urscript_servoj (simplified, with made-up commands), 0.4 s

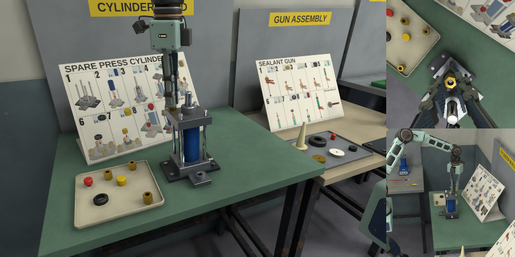R joints -49 43 -38 82 28 64 134, 543 241 202, 0 1 -100, 79 -61 -1, 18. Torso joints 388. Base. Camera -9 458 400, 80 -40 -44, -45 -89 -1
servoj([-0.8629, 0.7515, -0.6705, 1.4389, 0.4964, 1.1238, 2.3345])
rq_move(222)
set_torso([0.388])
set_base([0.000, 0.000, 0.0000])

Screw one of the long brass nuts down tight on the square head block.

servoj([-0.9263, 0.7886, -0.7837, 1.4429, 0.5883, 1.1493, 2.8467])
rq_move(232)
